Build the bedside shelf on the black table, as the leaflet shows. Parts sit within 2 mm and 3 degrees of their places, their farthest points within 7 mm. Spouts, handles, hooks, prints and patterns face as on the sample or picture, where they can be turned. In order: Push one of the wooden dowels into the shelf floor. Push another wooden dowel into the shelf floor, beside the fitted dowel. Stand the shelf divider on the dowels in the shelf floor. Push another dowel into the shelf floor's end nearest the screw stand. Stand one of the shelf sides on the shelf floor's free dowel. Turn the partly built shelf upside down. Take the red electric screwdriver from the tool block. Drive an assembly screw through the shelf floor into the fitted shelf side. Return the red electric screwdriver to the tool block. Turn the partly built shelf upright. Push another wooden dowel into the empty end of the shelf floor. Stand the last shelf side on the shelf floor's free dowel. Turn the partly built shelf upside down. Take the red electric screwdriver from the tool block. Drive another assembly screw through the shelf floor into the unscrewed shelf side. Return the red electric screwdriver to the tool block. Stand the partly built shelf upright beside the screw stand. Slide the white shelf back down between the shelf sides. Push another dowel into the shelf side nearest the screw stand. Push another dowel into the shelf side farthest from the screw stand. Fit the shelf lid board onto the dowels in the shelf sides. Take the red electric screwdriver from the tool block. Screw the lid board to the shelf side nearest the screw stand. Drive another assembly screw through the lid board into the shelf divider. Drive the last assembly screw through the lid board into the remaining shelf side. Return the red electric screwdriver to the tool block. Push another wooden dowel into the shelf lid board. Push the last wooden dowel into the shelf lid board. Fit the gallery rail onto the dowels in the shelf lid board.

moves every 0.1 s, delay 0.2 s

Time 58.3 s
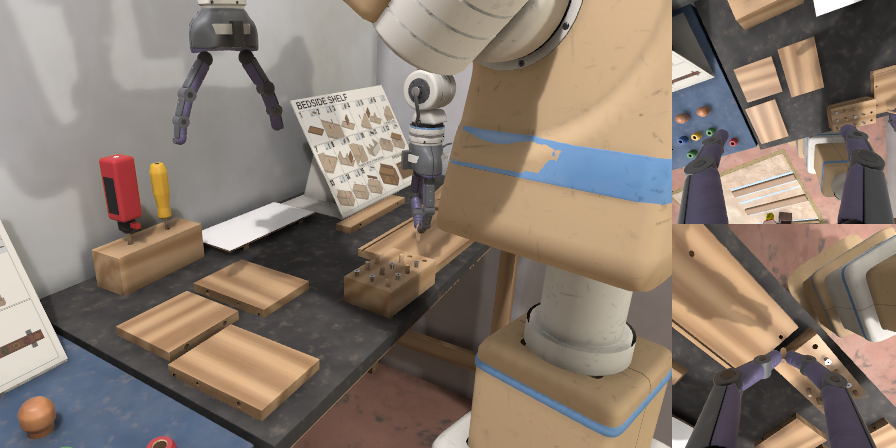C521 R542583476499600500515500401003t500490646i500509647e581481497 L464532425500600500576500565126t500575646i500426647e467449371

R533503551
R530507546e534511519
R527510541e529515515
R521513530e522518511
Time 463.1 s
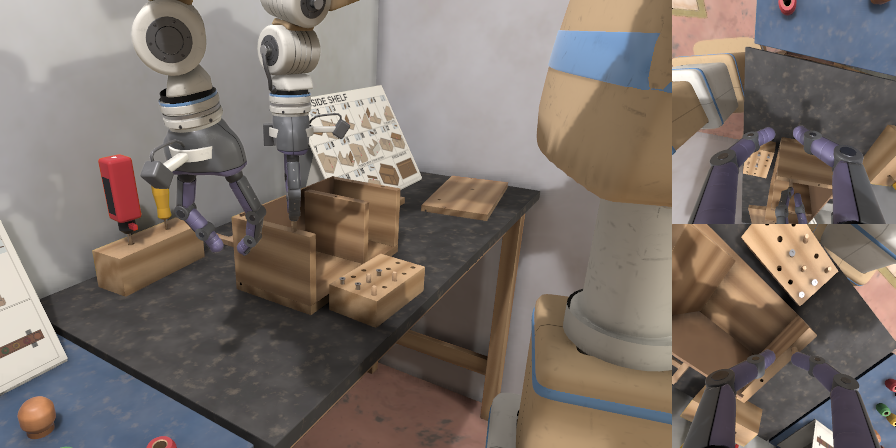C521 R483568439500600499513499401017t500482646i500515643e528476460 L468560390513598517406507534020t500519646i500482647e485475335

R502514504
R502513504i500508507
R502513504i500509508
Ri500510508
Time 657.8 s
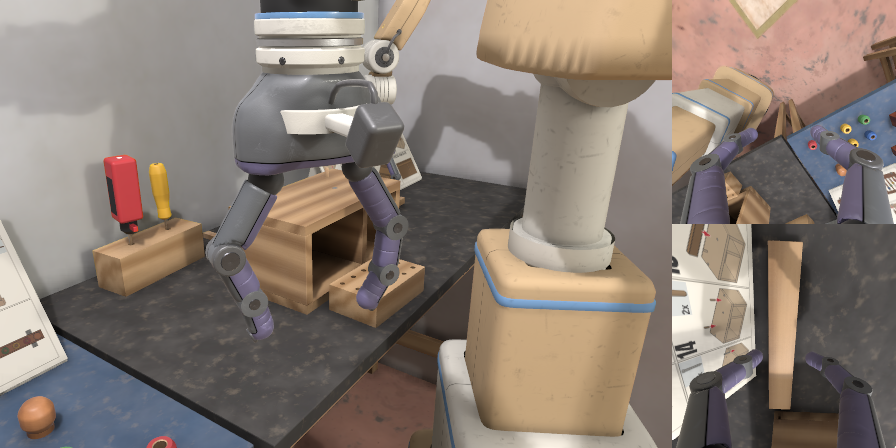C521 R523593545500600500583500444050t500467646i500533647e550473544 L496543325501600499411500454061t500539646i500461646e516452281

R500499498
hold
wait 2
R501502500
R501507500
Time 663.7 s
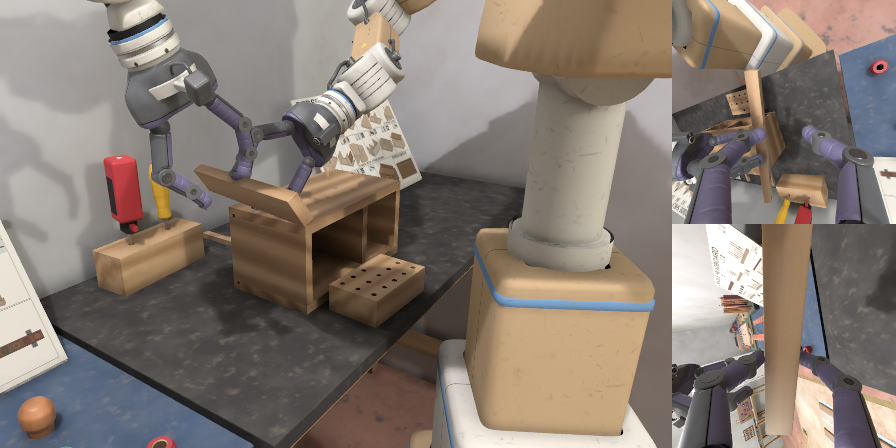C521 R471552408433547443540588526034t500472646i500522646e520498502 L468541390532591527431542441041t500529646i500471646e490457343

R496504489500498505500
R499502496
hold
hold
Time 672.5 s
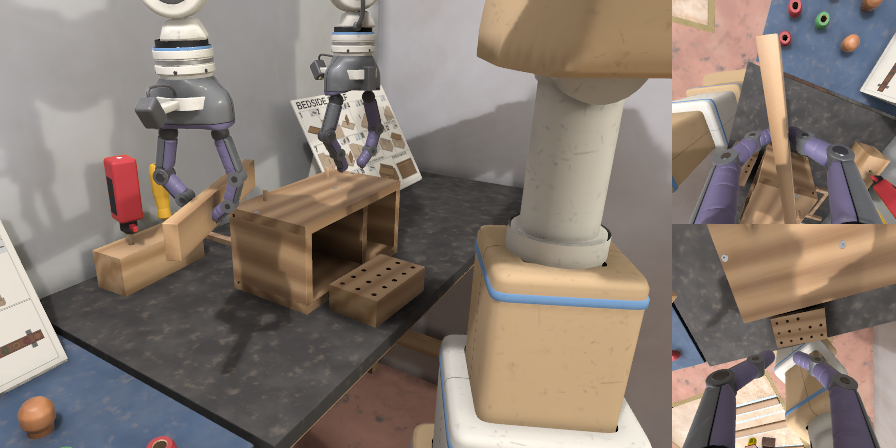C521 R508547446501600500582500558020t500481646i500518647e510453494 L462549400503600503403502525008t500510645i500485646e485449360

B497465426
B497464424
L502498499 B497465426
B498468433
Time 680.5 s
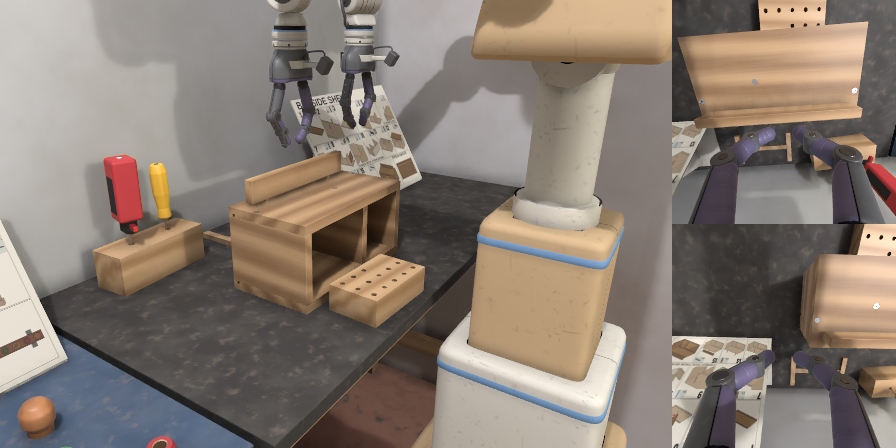C521 R511547522500600499442500419020t500481646i500518647e558455537 L480546478500600500442500419019t500518646i500482646e483454429

hold
hold
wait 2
R503498500
hold
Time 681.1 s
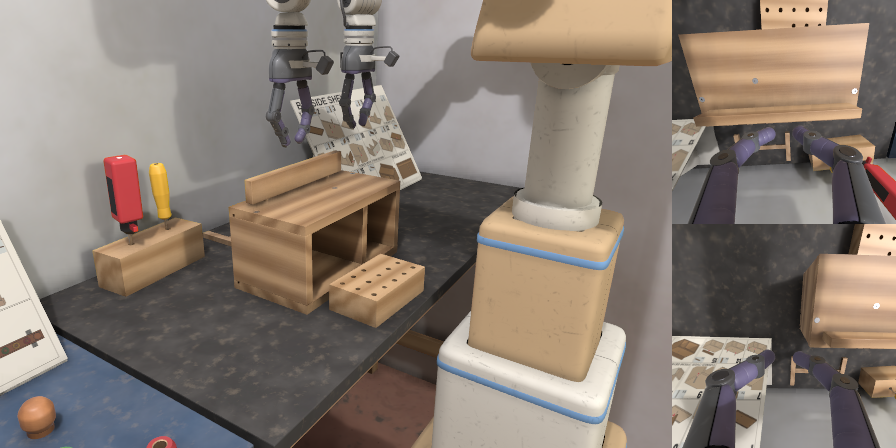C521 R511547522500600499442500419020t500481646i500518647e558455537 L480546478500600500442500418019t500518646i500482646e483454429

hold
hold
B500504500
B500516501
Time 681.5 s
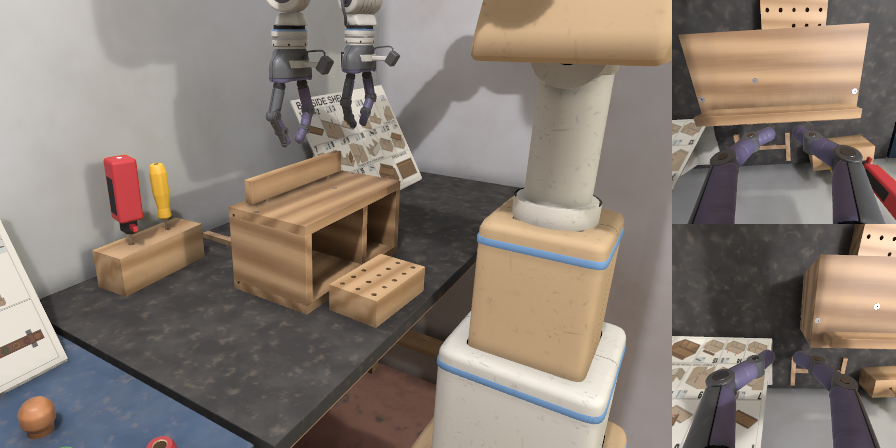C521 R511546522500600499442500419020t500481646i500518647e558454537 L480546478500600500442500418019t500518646i500482646e483454429

B500532502
B500544503
B499545503
L501499497 B499539502
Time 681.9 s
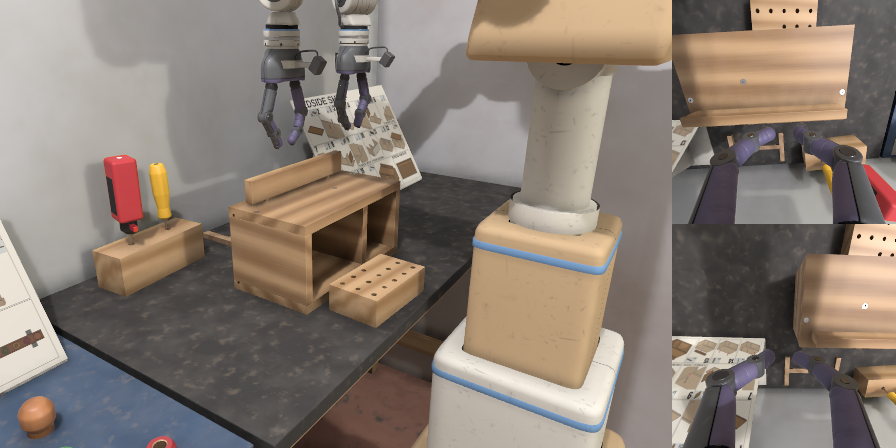C521 R504546512500600499442499418020t500481646i500518647e550454527 L474546468500600500443499418019t500518646i500482646e476454418

B500526502
hold
hold
hold
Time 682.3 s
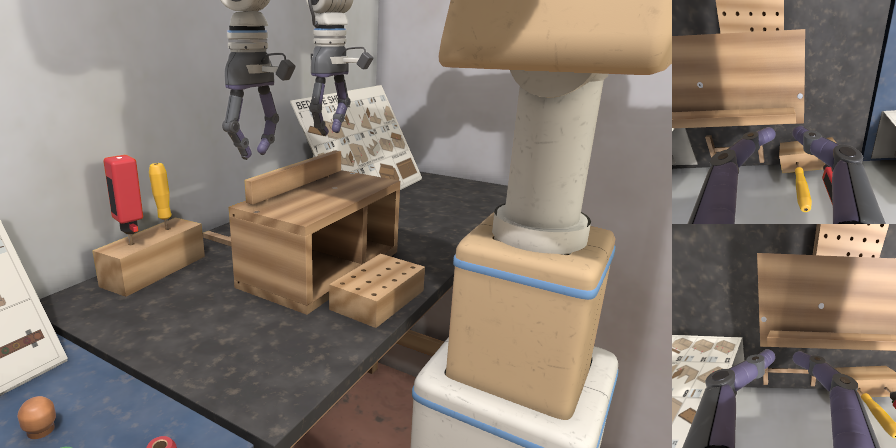C521 R497546501500600500443500418020t500481646i500518647e544454519 L466546457500600500443500418019t500518646i500482646e471454409

hold
hold
hold
hold
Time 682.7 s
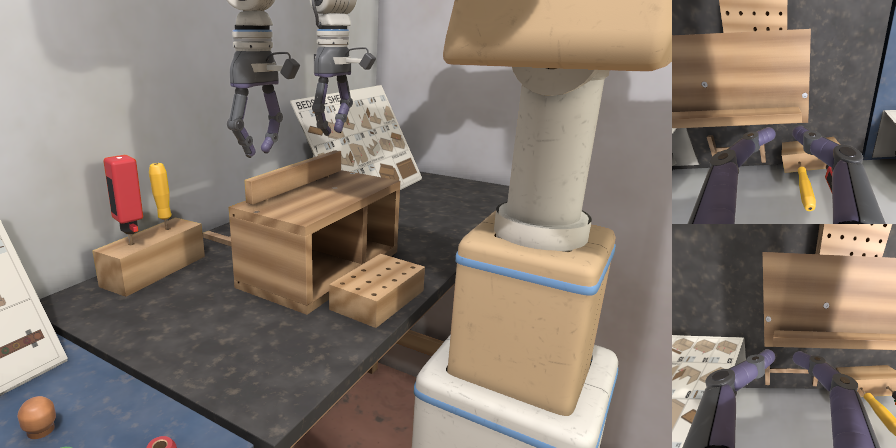C521 R498546502500600499443499418020t500481646i500518647e544454518 L467546458500600500443500418019t500518646i500482646e471454409

hold
hold
hold
R501500499 L501501499
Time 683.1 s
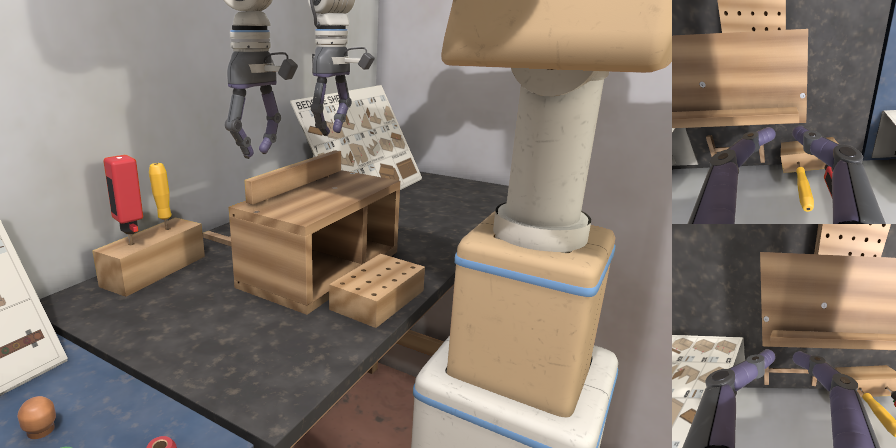C521 R497546502500600499443500418020t500481646i500518647e544454518 L467546458500600500443500418019t500518646i500482646e471454409

R501503499 L501503498
R502505499 L501505498
R502505499 L501504499
L502502499
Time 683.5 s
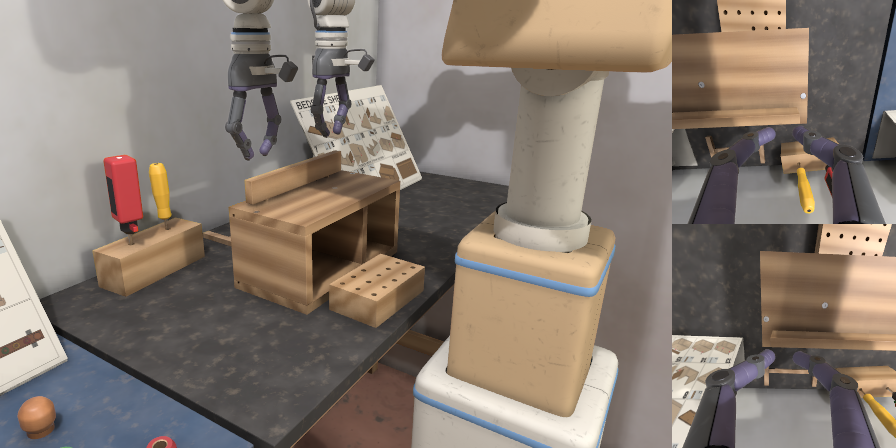C521 R497548502500600499443500418020t500481646i500518647e544455518 L467548458500600500443500418019t500518646i500482646e471455409

L502500499
hold
hold
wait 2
L501499498
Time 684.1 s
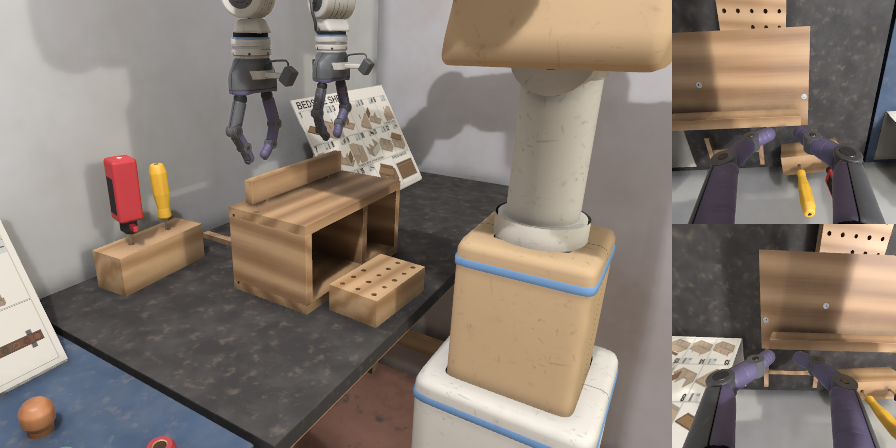C521 R497549502500600499443500418020t500481646i500518647e544456518 L467549458500600500443500418019t500518646i500482646e471455409

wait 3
R501501499 L501500498
R501503499 L501503498
R502506499 L501506499
R502508498 L501508499
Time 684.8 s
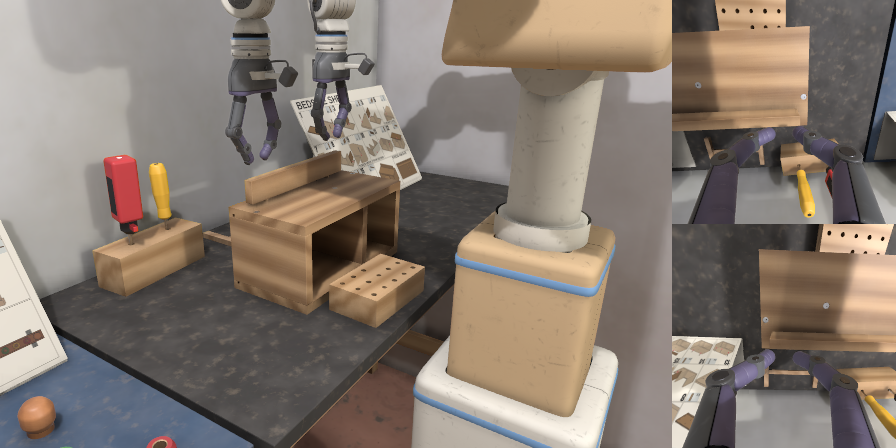C521 R497549502500600499443500418020t500481646i500518647e544457517 L467549458500600500443500418019t500518646i500482646e471456409

R502510498 L502509499
R501509498 L502509498
R501508499 L501508499
R502508499 L501507499
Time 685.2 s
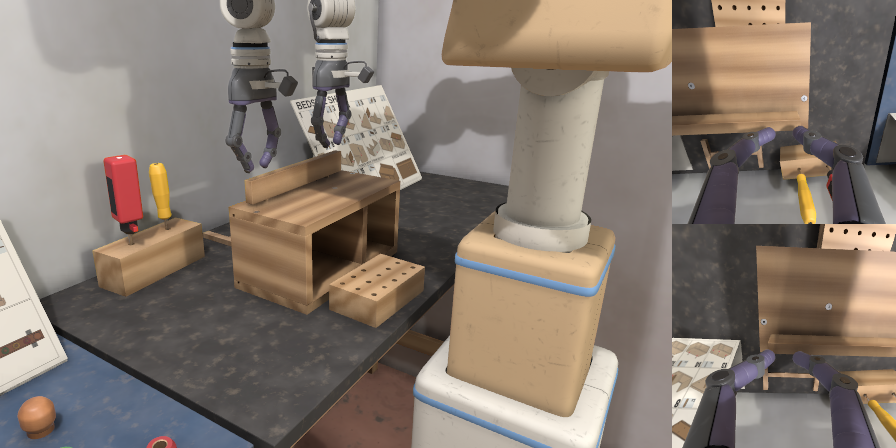C521 R497553502500600499443500418020t500481646i500518647e543459516 L467553458500600500443500418019t500518646i500482646e471459410

R502507500 L502507499
R502508499 L502509499
R501510499 L502511499
R501511499t500499500 L501511499
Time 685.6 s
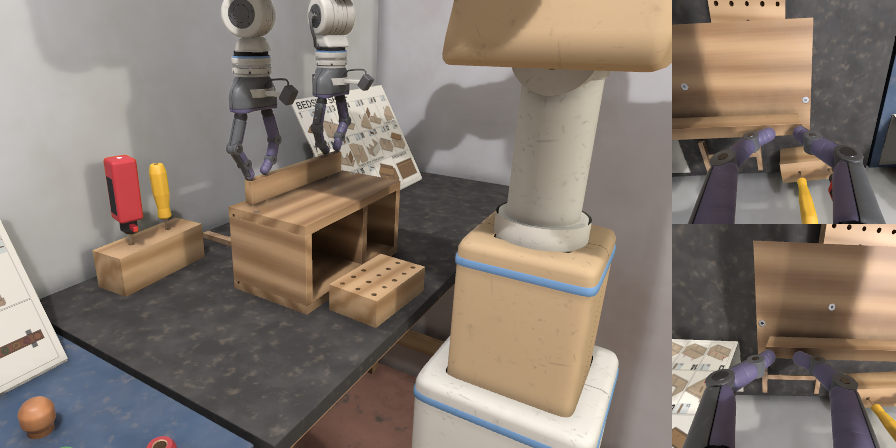C521 R497556502500600500443500418020t500482646i500518646e543461515 L467556457499600500443500418019t500518646i500482646e472461410

R501512499 L501512498t500499500i500501500
R501514499t500501500i500498500 L501514498t500492498i500512497
R502515499t500509498i500486496 L501515499t500483494i500525490
R502515500t500521491i500470486 L502516499t500473487i500537479
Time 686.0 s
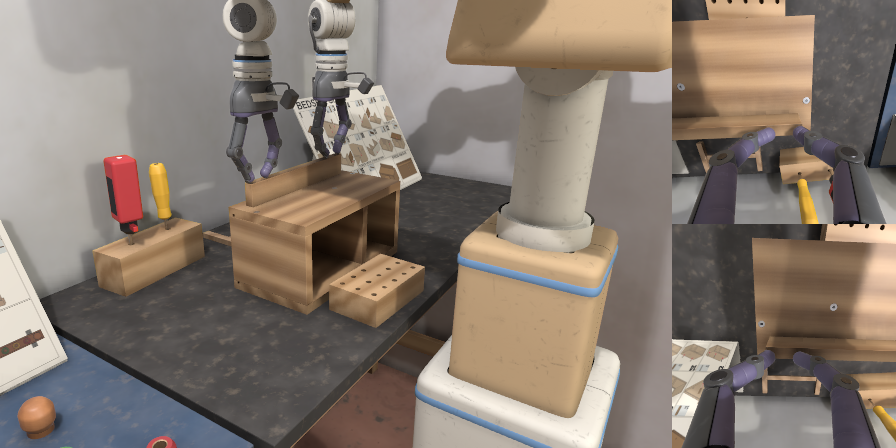C521 R497557502500600500443500418021t500481645i500518645e542462514 L467557457499600500443499418020t500518645i500482645e473462411

R501515499t500533482i500455470 Lt500480491i500531484
Rt500530482i500462469 Lt500491496i500523489
Rt500487508i500515507 Lt500496500i500516495
Rt500488508 Lt500501503i500508499
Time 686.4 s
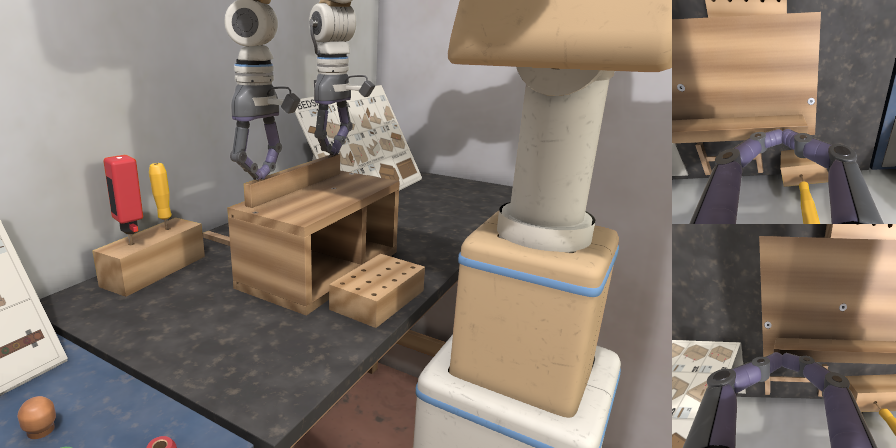C521 R498559503501600501443501418000t500493638i500503640e543463514 L467558458499600500443499418000t500504638i500494640e473463411

Lt500505504i500501502
R500512496t500488507i500514506 Lt500507505i500498503
Rt500487507i500516506 L500512496t500509506i500496504
Rt500485508i500518507 Lt500510506i500494505
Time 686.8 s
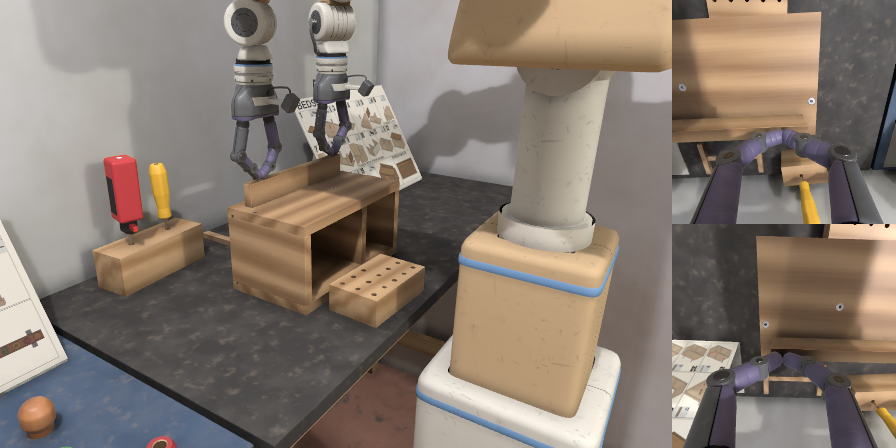C521 R497558502500600501443501418000t500490641i500507642e542463514 L467558458500600500443500418000t500505639i500494640e473463411

Rt500484509i500520507 Lt500511506i500493505
Rt500482509i500521507 Li500492505
Rt500481508i500521506 Lt500512506
Rt500480507i500521506 Lt500512507i500491506
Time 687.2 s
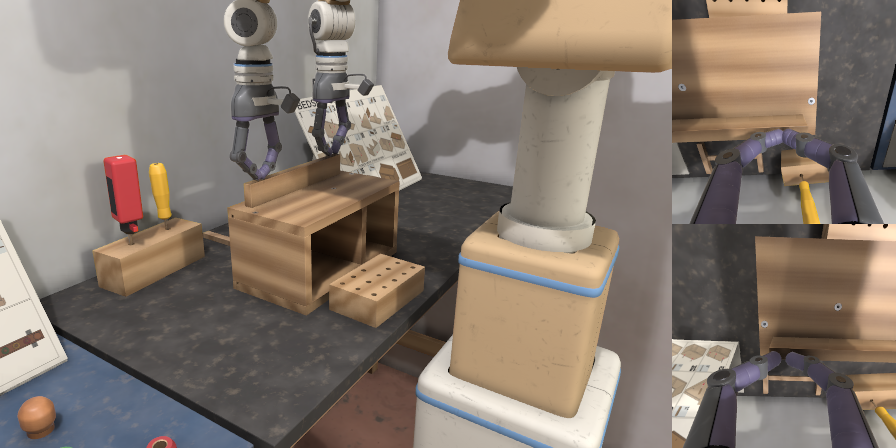C521 R497557502500600501443500418007t500488643i500512644e542463514 L467558458499600501443500418000t500505639i500494640e473463411

R502513498t500479507i500520506 L500509497
R502510499t500478507i500521506 L500506497
R502504500t500478507 L500500497
R504498501t500478506i500519505 L500493497i500491505
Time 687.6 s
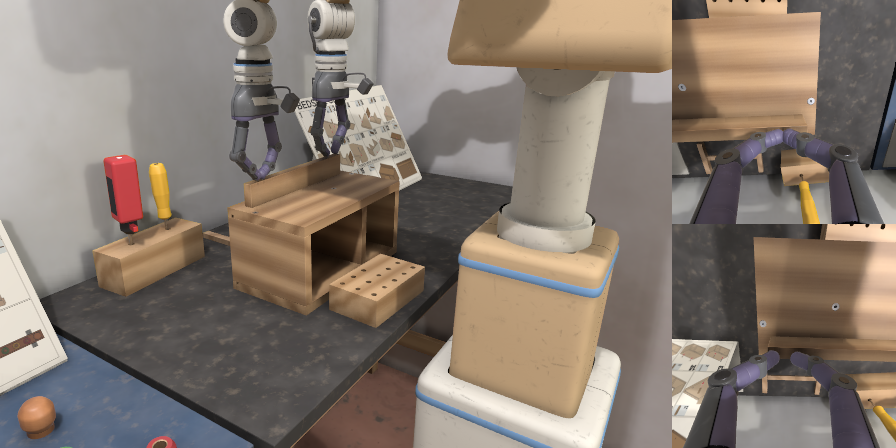C521 R497557501500600500443500418015t500486645i500517646e542462514 L467558458500600500443500418000t500506640i500493641e473462411

R505490501 L502486496
R508482499t500505498i500510502 L505479494
R517477498t500514496i500496499 L509476485t500503501i500496501
R528479498t500509496i500492497 L514479475t500507501i500493501
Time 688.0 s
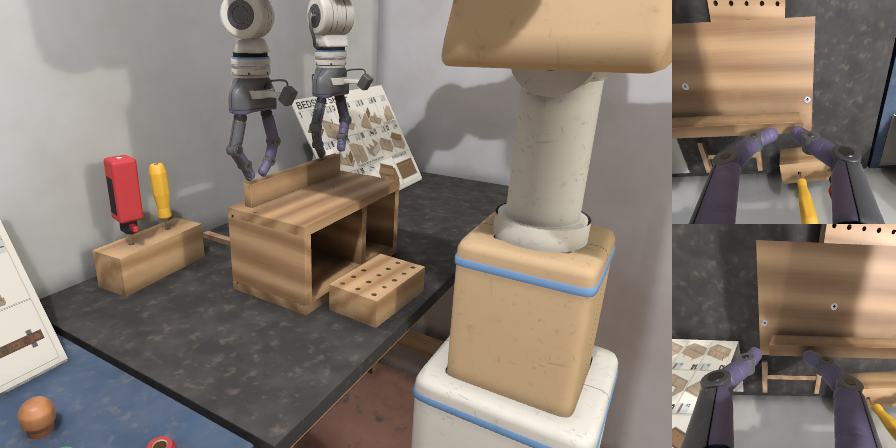C521 R498552502500600499443499418048t500469650i500534651e544459518 L468552456500600500443500418015t500517646i500485646e471459409

R540482499t500491497i500503496e519482528 L519482464t500518500i500481500e482485472
R550486500t500477498i500516497e523480529 L523485457t500527500i500472500e484482469
R557488500t500480499e527485530 L526487451e486483468
R558489500 L527489450e488488469
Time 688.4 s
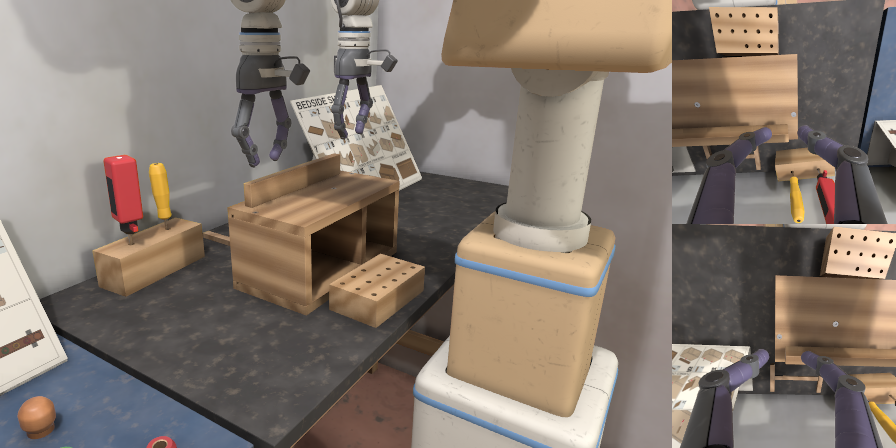C521 R513546502499600500443499418052t500466647i500534647e552452530 L474546443499600501443500418047t500533647i500469647e464452397

R552490501 L523491456
R541492501 L517493466
R527495500 L511496479
R515497500 L506497488
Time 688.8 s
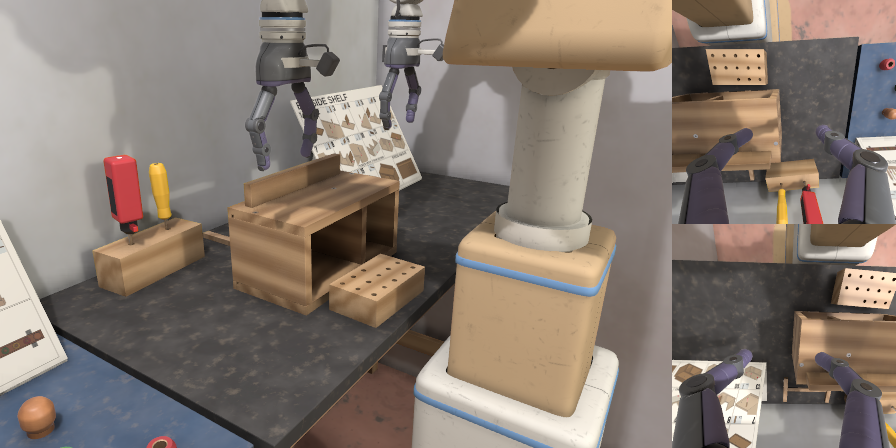C521 R534542502499600500443499418074t500454646i500545646e563449540 L483542426499600501443500418074t500546646i500455646e460448385

R507498500
R503499499 L502499498
hold
hold
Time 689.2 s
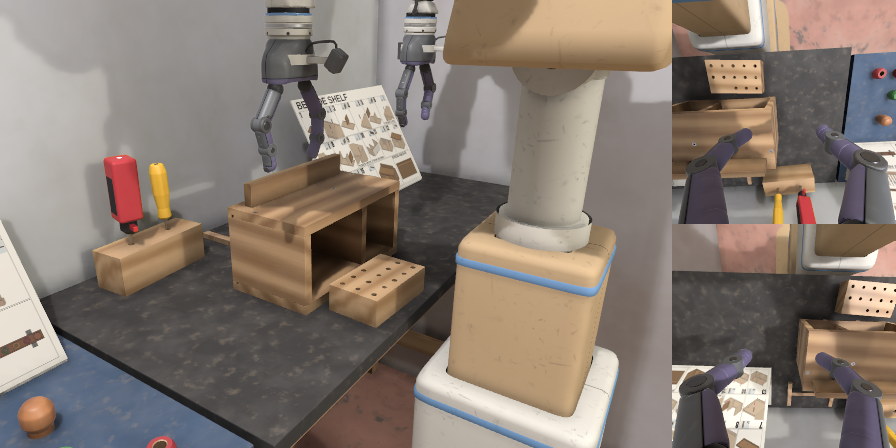C521 R537541503500600499443499418074t500454646i500545646e565448541 L485541423500600500443500418074t500546646i500455646e459448384

hold
hold
L501500500
R500500499
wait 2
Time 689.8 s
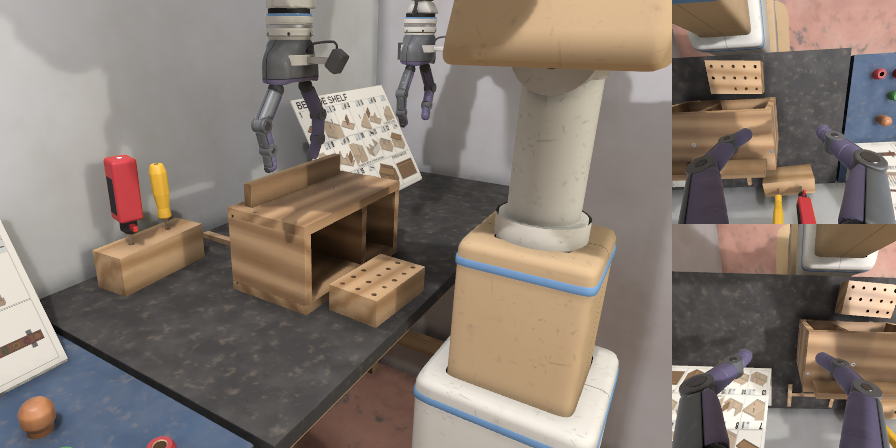C521 R537541502500600499443499418074t500454646i500545646e565448541 L485541423500600500443500418074t500546646i500455646e459448384

hold
hold
hold
hold
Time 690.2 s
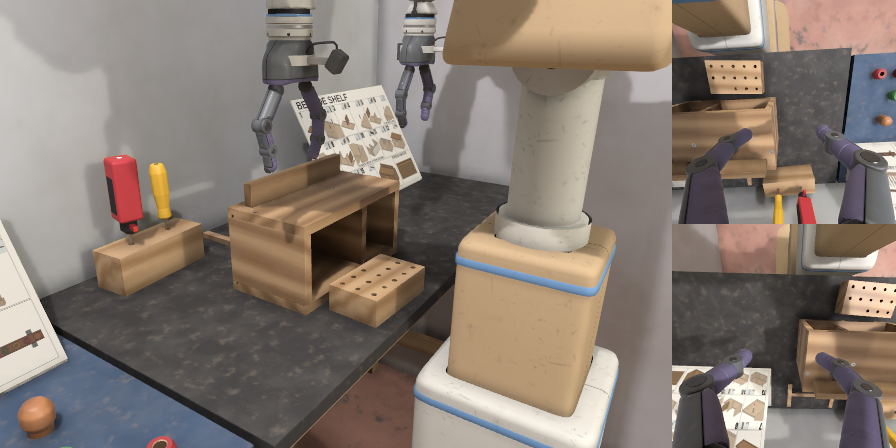C521 R537542502500600499443500418074t500454646i500545646e565449541 L485541423500600500443500418074t500546646i500455646e459448384

hold
hold
hold
hold
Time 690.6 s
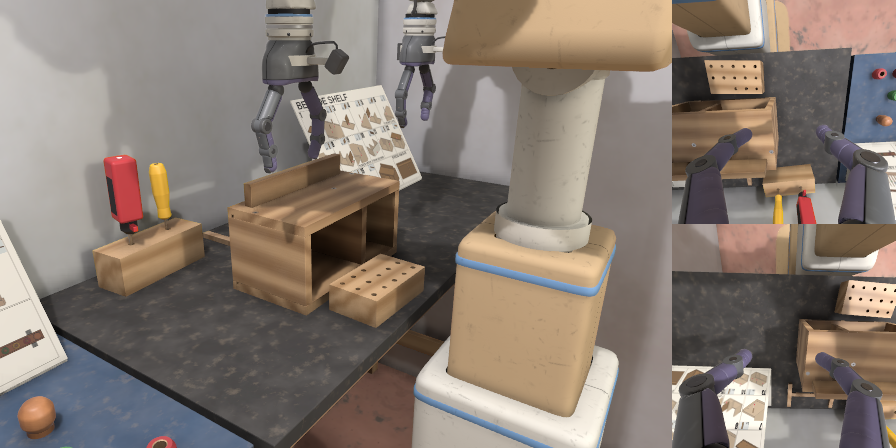C521 R537542502500600499443499418074t500454646i500545646e565449541 L485541423500600500443500418074t500546646i500455646e459448384

done
